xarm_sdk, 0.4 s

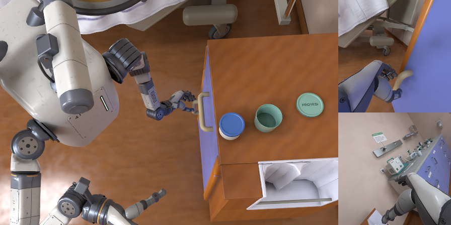R 481 -73 1059, 50 85 -18, 86 -46 22, 96, tips 15 -12 123, 21 106 124, 4 106 125, -13 107 122, -28 104 102. L 156 412 370, 59 44 -68, 59 -80 -1, 36, tips 15 -21 124, 21 -72 125, 4 -73 125, -12 -73 122, -28 -75 109. Camera 556 -119 1882, -28 26 -92, 74 67 -3
right.set_servo_cartesian([480.7, -72.5, 1059.5, 129.2, -73.6, 111.2])
right.set_gripper_position(850)
right.move_thumb(14.9, -12.0, 123.1)
right.move_index(21.1, 105.6, 124.2)
right.move_middle(3.9, 106.3, 125.3)
right.move_ring(-12.5, 106.7, 121.6)
right.move_little(-28.1, 104.3, 102.2)
left.set_servo_cartesian([155.9, 411.9, 369.6, -179.1, -47.2, 35.8])
left.set_gripper_position(321)
left.move_thumb(15.0, -21.1, 124.1)
left.move_index(20.7, -72.1, 125.1)
left.move_middle(4.4, -72.6, 124.9)
left.move_ring(-12.3, -72.8, 121.5)
left.move_little(-27.9, -74.6, 109.1)

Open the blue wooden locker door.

right.set_servo_cartesian([480.7, -72.5, 1059.4, 129.1, -73.6, 111.3])
left.set_servo_cartesian([169.9, 422.2, 366.0, -178.6, -48.0, 35.5])
left.set_gripper_position(212)
left.move_thumb(15.1, -27.1, 124.0)
left.move_index(20.7, -65.1, 125.1)
left.move_middle(4.4, -65.7, 124.9)
left.move_ring(-12.3, -64.1, 121.5)
left.move_little(-28.0, -65.4, 109.0)
